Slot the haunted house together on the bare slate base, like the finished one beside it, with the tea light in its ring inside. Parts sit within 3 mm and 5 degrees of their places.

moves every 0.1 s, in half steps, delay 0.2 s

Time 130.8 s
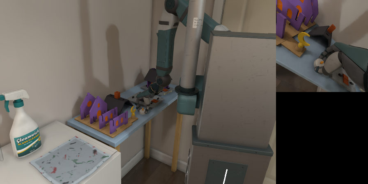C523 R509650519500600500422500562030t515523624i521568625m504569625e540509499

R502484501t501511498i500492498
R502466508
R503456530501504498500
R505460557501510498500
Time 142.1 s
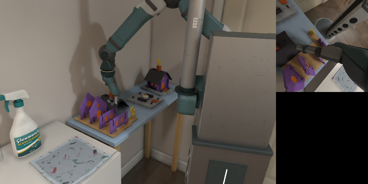C523 R462619487447580528571560463036t600516592i522565597m505568602e533501467

Rt488511511
Rt489521511
Rt491520508
Rt488517507
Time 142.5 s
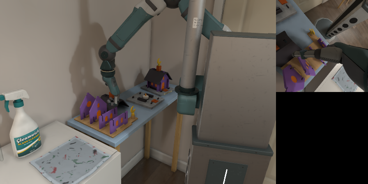C523 R462619487447580528571560463040t589512602i522565597m505568602e533501467

Rt486509508
Rt483504509
Rt482498510
Rt482497509
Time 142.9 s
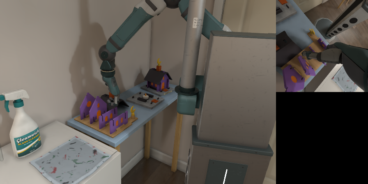C523 R462619487447580528571560463021t573531614i522565597m505568602e533501467

Rt481499507
Rt482501505
Rt481503504
R500502500t481505502
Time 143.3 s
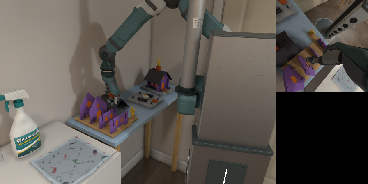C523 R462619487447580528571560463023t552529623i522565597m505568602e533501467

R500518500t483507500
R500538500t485507499
R500548500t485505499
R503544499t487503499
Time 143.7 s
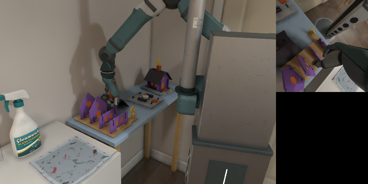C523 R462621487447580528571560463016t530535625i522565597m505568602e532502467

R501526498
hold
R500500500
hold
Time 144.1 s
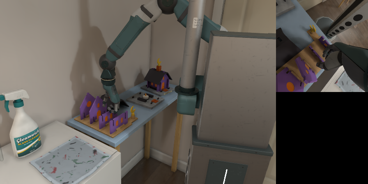C523 R462629486447580528571560463012t516540624i522565597m505568602e528506468

hold
R499508502
R499518502
R501528503500498500500
R501532503
R499532502
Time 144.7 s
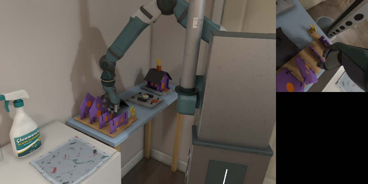C523 R462631487447580528571560463012t515540624i522565597m505568602e528507468

R500530500
R500526500
R500522500
R499516502
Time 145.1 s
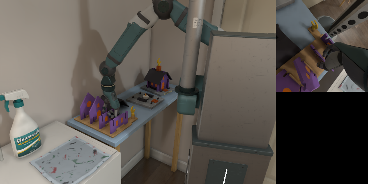C523 R462638487447580527572560464012t515540624i522565597m505568602e524513469

R499512502
hold
R500502500
hold
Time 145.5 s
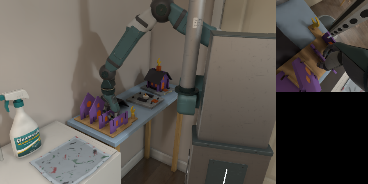C523 R462641487447580527571560464012t515540624i522565597m505568602e523514469

hold
Rt503514495
hold
Rt503513494
Rt503513493
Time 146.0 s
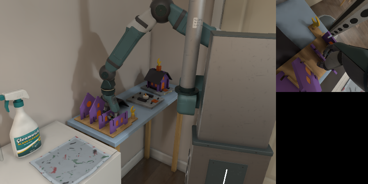C523 R461641487447580527571560464007t516545622i522565597m505568602e523515469

Rt503512493
Rt502512492
Rt502512492
hold
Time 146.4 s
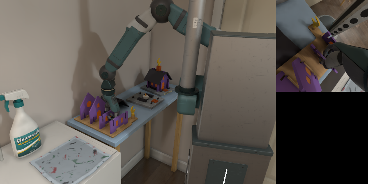C523 R462641487447580527571560464000t519556617i523567596m505568602e523515469

Rm500499500
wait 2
R500488500
R500474500
R503460502500502500500
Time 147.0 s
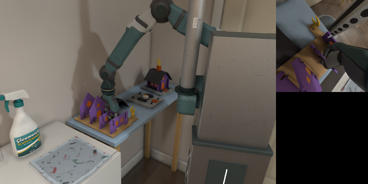C523 R461641487447580527571560464000t519557617i523567596m505569602e523515469

R506450506500504500500
R515444518500512500500t505510493
R524444533500522500500
R538450553500536500500
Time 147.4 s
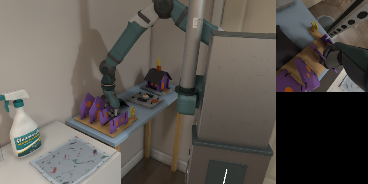C523 R462634488447580528571560463000t519557616i523567596m505569601e526510469

R548460568500546500500t504510494
R553474579500552500500t503509494
R555484582500556500500
R557492583500556500500
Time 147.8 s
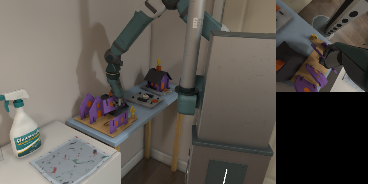C523 R470624498455580540560560447000t522557616i523567596m505569602e533502473

R556494585500556500500
R558498586500556500500
R558498586500556500500
R556500585500556500500
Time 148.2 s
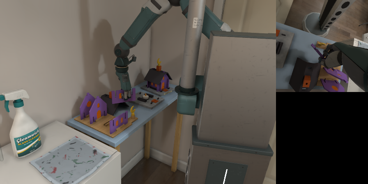C523 R482621516474580554534560428000t522557616i523567596m505569602e539499481

R555500587500558500500
R555504587502556501500
R556506585502554501500
R551512578500550500500
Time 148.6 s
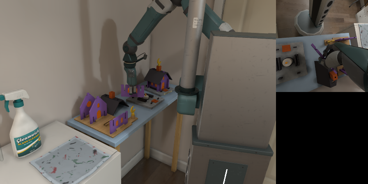C523 R496621537501580560498560420000t522557616i523567596m505569602e545500493

R545520569500544500500
R534528556500534500500
R526534539502524501500
R514536520502514501500
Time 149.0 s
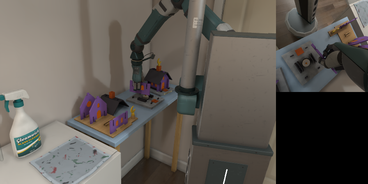C523 R506624551519580557474560425000t522557616i523567596m505569602e547504500

R505532508
R500520500
hold
hold
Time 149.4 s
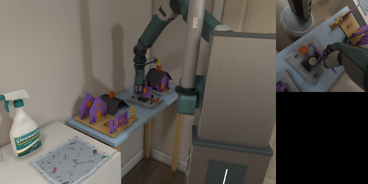C523 R510631557526580555465560429000t523557616i523567596m505569602e547509506

R500500500
hold
R500504500503500502500
R503506499506500506500
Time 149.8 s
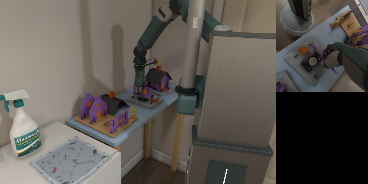C523 R510632557525580555465561429000t523557616i523567596m505569602e546509506

R505508499508500507500
R505508499508500507500
R503512499
R500514500
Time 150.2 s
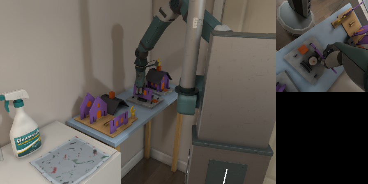C523 R511634557522578559462562431000t523557616i523567596m505569602e547508505

R498516499
R499514497
R502508497
R505504496
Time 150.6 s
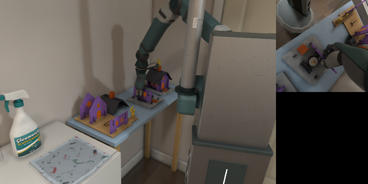C523 R511637556522578559462562432000t523557616i523567596m505569602e547509506

R501504498498500499500
R497506498496500495500
R493508500494500494500
R493508500494500494500
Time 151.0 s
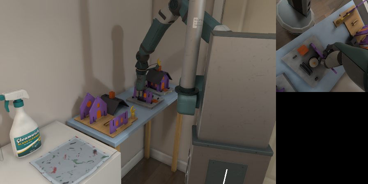C523 R511638556522578558462562431000t523557616i523567596m505569602e546510506

Rt505509494
hold
hold
Rt502487506i500499500
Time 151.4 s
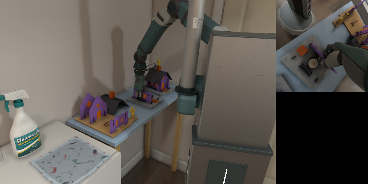C523 R510639556525579556464561429000t524557616i523567596m505568602e545513507

hold
R498500499t500487506
Rt494487505i500501500
R500500500t493493503m500501500
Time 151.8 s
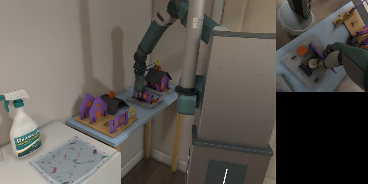C523 R510639556525579556464561429005t527547621i523566596m505568602e545513507

Rt493497501
Rt494500500
Rt495500500
hold
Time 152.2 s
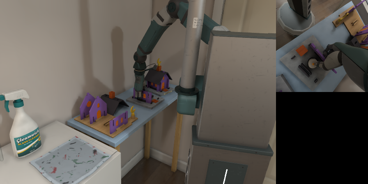C523 R510639556525579556464561429013t519540624i523567596m505568602e544513507

hold
R499480497
R497458493500502500500
R495438485500508500500
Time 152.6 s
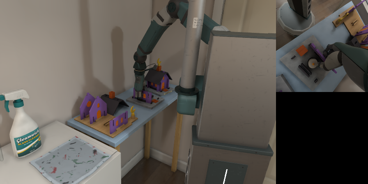C523 R510639556525579556464561429014t515539624i523567596m505569602e544513507

R491434472498516499500
R478448443498532499500
R467470415497550501500
R462486400497558501500
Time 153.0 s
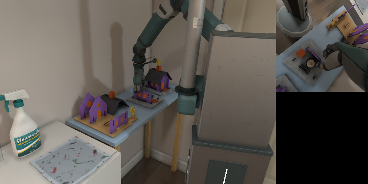C523 R507626549531580552455560434014t515539624i523567596m505569602e547504500

R461492397497560501500
R461496397498562499500
R463500398498562499500
R463500398498560499500
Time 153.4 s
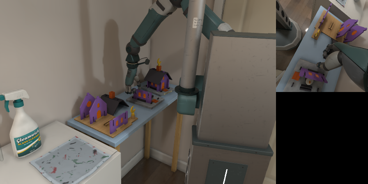C523 R501624530547580536434560454014t515539624i523567596m505569602e544501493

R465500399498560499500
R466500398500562500500
R465500399500562500500
R466502400500560500500
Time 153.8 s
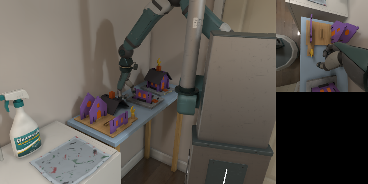C523 R494624508559580511421560485014t515539624i523567596m505569602e540500484

R468504402498560499500
R470508410500556500500
R475512422500548500500
R483520443500534500500
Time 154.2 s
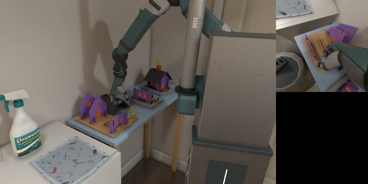C523 R487624486558580486422560519014t515539624i523567596m505569602e536499475

R488524465500522500500
R495516485
R499506495500504500500
hold
